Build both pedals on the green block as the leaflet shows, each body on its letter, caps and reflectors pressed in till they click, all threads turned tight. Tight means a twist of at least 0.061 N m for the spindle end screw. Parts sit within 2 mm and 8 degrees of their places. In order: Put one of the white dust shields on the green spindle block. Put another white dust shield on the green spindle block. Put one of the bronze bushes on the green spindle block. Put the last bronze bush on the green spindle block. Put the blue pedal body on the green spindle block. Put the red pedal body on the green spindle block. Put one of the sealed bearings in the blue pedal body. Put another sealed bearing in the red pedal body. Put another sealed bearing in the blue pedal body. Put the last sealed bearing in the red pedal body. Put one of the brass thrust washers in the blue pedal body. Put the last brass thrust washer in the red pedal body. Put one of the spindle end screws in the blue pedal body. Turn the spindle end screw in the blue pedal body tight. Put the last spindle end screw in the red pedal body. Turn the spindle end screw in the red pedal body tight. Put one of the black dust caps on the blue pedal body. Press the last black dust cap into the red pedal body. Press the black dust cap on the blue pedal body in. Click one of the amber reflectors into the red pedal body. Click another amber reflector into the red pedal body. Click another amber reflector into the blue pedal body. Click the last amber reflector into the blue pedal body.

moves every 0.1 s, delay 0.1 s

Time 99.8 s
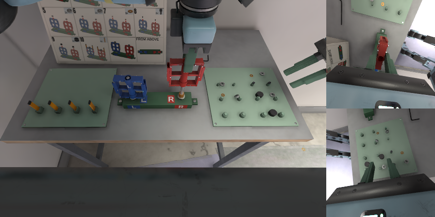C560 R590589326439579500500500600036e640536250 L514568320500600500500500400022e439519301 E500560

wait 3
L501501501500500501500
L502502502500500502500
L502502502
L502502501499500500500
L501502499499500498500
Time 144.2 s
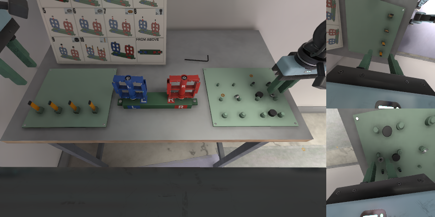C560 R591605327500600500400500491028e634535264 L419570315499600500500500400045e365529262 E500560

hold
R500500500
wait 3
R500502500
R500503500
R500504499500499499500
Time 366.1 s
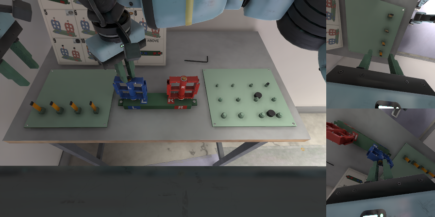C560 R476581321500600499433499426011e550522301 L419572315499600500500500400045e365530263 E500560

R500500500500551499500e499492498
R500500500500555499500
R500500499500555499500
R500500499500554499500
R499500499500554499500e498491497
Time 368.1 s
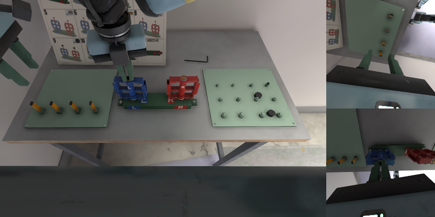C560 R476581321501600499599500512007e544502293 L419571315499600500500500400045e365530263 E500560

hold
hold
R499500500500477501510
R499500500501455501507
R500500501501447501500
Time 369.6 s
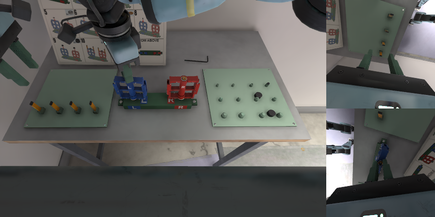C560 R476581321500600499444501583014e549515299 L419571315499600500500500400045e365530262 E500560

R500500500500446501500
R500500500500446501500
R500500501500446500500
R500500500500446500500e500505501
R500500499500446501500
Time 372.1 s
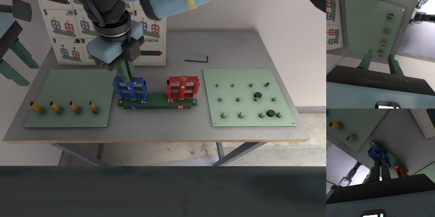C560 R476581321500600499563501577007e547508297 L419572315499600500500500400045e365530263 E500560

R499501500500555499500
R499501500500550499500
R499501500500531500500
R499501500500511500500
R499501500500502500500
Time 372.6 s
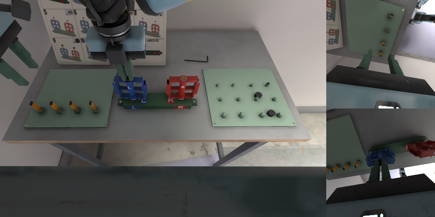C560 R476581321500600499600500500007e544502293 L419571315499600500500500400045e365530263 E500560

hold
hold
R500500500500500500500
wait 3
R499500500500477501510
R499500500500454501507
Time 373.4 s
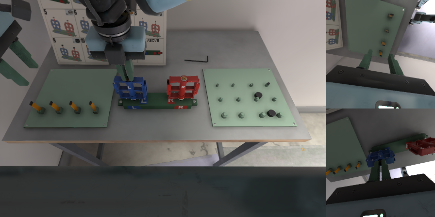C560 R476581321500600499600500498007e544502293 L419571315499600500500500400045e365530262 E500560

R499500500500446501500
R500500500500446501500
R500500500501446501500e505509505
R501500500501446501500
R500500500500446500500
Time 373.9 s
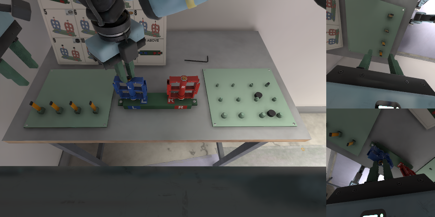C560 R476581321500600499561501579014e547508297 L419571315499600500500500400045e365530262 E500560

R500501500500446500500
R500501501500446501500
R501500500500446501500e503507503
R500499500500446501500
R500500500500446500500
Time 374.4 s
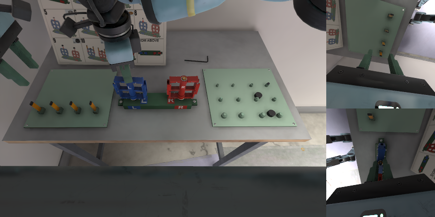C560 R476581321500600499465501594014e549514299 L419571315499600500500500400045e365530262 E500560

R500501500500446500500
R500500500500446501500
R500500500500446501500e502507502
R500500500500446501500
R500500500500446500500
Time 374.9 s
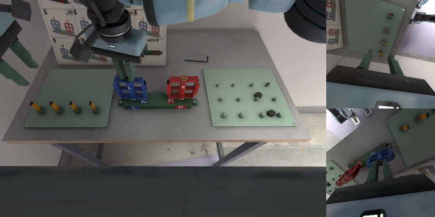C560 R476581321500600499402500520014e550519301 L419571315499600500500500400045e365530262 E500560

R500500500500447500500
R500500500500446501500e501504501
R500500500500453501486
R500500500500491500500
R500501500500532499500
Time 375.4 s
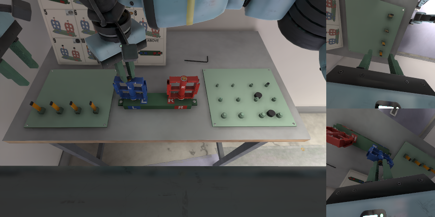C560 R476581321500600499429499430008e551522301 L419572315499600500500500400045e365530262 E500560

R500501500500551499500
R500501500500555499500
R500501500500555500500e499491498
R499501500500554500500
R499501500500554499500
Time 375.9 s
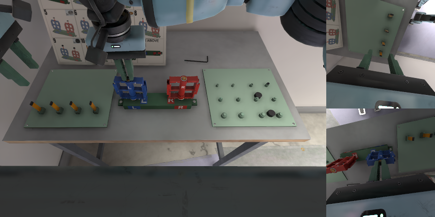C560 R476581321500600499400500505007e550519301 L419571315499600500500500400045e365530262 E500560

R499501500500555499500
R499501500500555500500
R499501500500554500500e497490497
R499501500500554500500
R499501500500554499500
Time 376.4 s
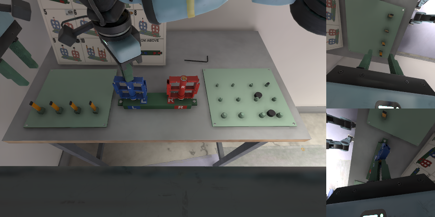C560 R476581321500600499452501588007e549515299 L419571315499600500500500400045e365530263 E500560

R499501500500554499500
R499501500500555499500e495488495
R499501500500555500500
R499501500500554500500
R499501500500554499500
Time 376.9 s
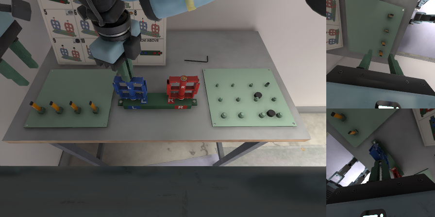C560 R476581321500600499550501587007e548509297 L419571315499600500500500400045e365530263 E500560

R499501500500554499500
R499501500500554499500e492486492
R499501500500551499500
R499501499500532499500
R499501499500511500500
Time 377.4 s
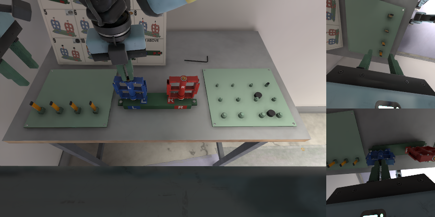C560 R476581321500600499600500505007e544503294 L419571315499600500500500400045e365530263 E500560

hold
hold
R500500500500500500500
hold
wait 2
R499500500500477501510
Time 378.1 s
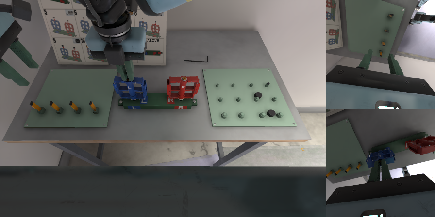C560 R476581321500600499600500494007e544502293 L419571315499600500500500400045e365530262 E500560

R499500500500454501507
R500500500500446501500
R500500500500446501500
R500500500500446500500e504511505
R500500500500446500500
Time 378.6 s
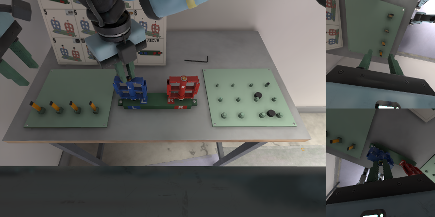C560 R476581321500600499571501571014e547507296 L419571315499600500500500400045e365530262 E500560

R500500500500446501500
R500500500500447501500e504509504
R500500500500447501500
R500500500500446501500
R500501501500446501500
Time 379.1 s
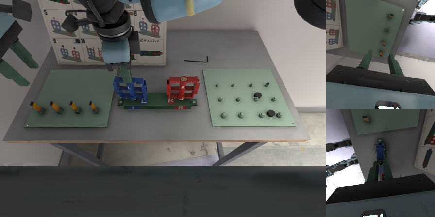C560 R476581321500600499478501598014e549513299 L419572315499600500500500400045e365530263 E500560

R500501500500446501500e501506502
R500500500500446500500
R500499500501446500500
R500500500500446501500
R501500500500446501500
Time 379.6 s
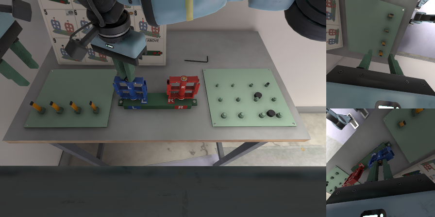C560 R476581321500600499406501533014e550518300 L419572315499600500500500400045e365530263 E500560

R500501500500446501500
R500500500500446500500
R500500500500446500500e499505501
R500500500500454501486
R500500500500492500500
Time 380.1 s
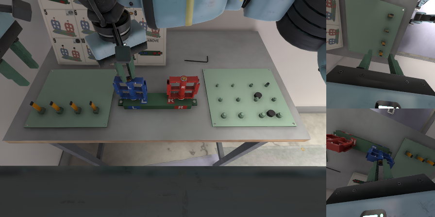C560 R476581321500600499421500438013e551522301 L419572315499600500500500400045e365530263 E500560

R500501500500533500500
R500501500500553499500e498492498
R500501500500557499500
R500501500500557499500
R499501500500557500500
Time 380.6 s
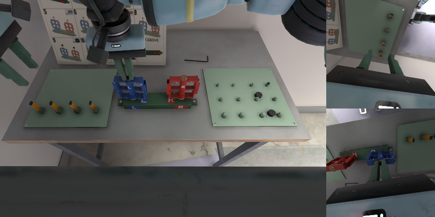C560 R476581321500600499400500501007e550520301 L419571315499600500500500400045e365530263 E500560

R499501500500557500500e498489497
R499501500500557499500
R499501500500557499500
R499501500500557500500
R499501500500556500500
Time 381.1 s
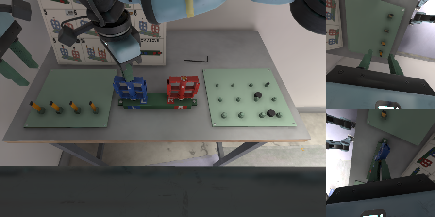C560 R476581321501600499453501588007e549515300 L419571315499600500500500400045e365530263 E500560

R499501500500556500500
R499501500500557499500e496488495
R499501500500554499500
R499501500500541499500
R499501500500527500500
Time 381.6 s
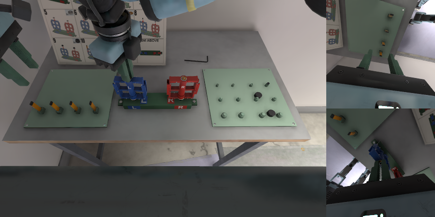C560 R476581321500600499551501586007e548510298 L419571315499600500500500400045e365530263 E500560

R499501500500520500500
R499501500500519500500
R499501500500519500500
R499501500500521500500
R499501500500534500500e495490495
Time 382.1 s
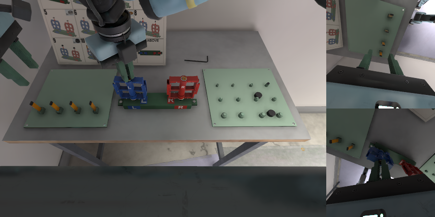C560 R476581321500600499580501560007e547508297 L419571315499600500500500400045e365530263 E500560

R499501500500548499500
R499501500500555499500
R499501500500552499500
R499501500500533500500
R499501500500512500500
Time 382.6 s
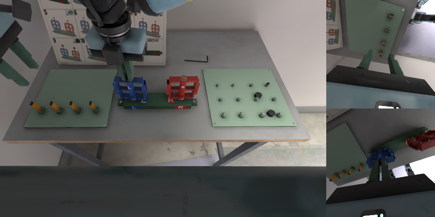C560 R476581321500600499598500479007e544502293 L419571315499600500500500400045e365530263 E500560

hold
hold
R500500500500500500500
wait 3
R499500500500476500510
R499500500500453501507
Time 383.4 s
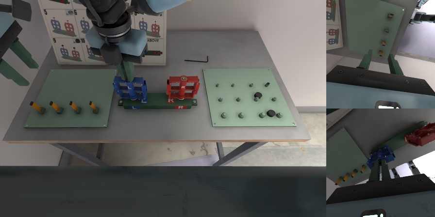C560 R476581321500600499596500474007e544501293 L419571315499600500500500400045e365530263 E500560

R499500500500445501500
R500501500500445501500
R500500500500445501500e505510505
R501500501500445501500
R500500500500444501500
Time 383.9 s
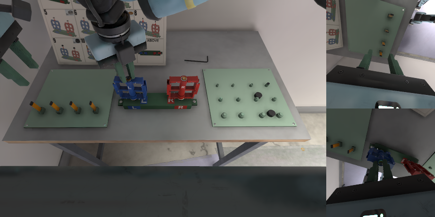C560 R476581321500600499577501564014e547508296 L419571315499600500500500400045e365530262 E500560

R500500500500444501500
R500500500500445501500
R500500500500445501500e501507503
R500500500500445501500
R500500500501445501500
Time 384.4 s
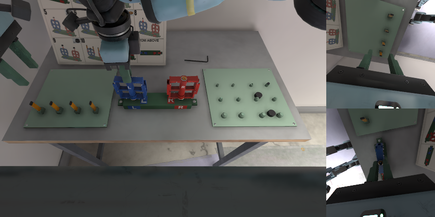C560 R476581321500600499484501599014e549514299 L419571315499600500500500400045e365530262 E500560

R500501500500445501500
R500500500500445500500
R500500500500445500500
R500500500500444501500e501504501
R500501501500445501500
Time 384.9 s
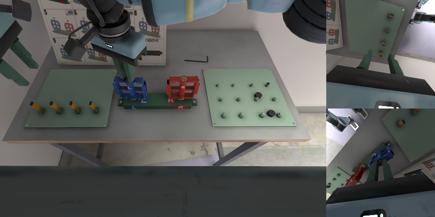C560 R476581321500600499407501536014e550519301 L419572315499600500500500400045e365530262 E500560

R500500500500453501486
R500500500500491500500
R500500500500532499500
R500500500500552499500
R500500499500553499500
